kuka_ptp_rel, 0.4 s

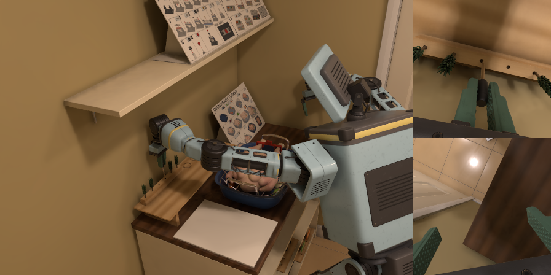R joints 128 17 -101 50 -72 110 -133, 592 -204 226, -27 -10 -96, 21 96 -16, 110. L joints 130 64 -102 44 -89 91 -160, 519 681 200, 9 6 -99, -64 77 -1, 13. Torso joints 431. Base. Camera -855 937 1097, 82 -29 -49, -36 -93 -7

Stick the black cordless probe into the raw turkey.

R: PTP_REL {A1 -0.25, A2 0.02, A3 -0.06, A4 0.05, A5 -0.02, A6 -0.14, A7 0.00}
L: PTP_REL {A1 0.46, A2 0.51, A3 -0.83, A4 1.40, A5 0.33, A6 -0.11, A7 0.84}
L: GRIP(10.7)
SET_torso({t1 1.3})
